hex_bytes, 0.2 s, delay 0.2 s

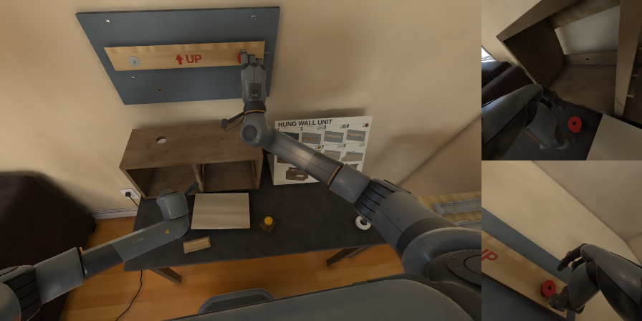R 14 291 600, -10 0 100, 7 -100 1, 29, tips 17 15 123, 26 77 125, 6 44 75, -13 40 66. L -253 739 365, 14 98 15, 85 -4 -53, 29, tips 17 -15 124, 26 -77 125, 6 -44 75, -13 -40 67. Base. Head -9 52. Camera 810, 0 78 62, 100 0 0

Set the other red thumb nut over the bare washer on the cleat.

800800800800800800B37800800800800800800800800800800800800800800800800800800B54800800800800800800800800800800800800800800800800800
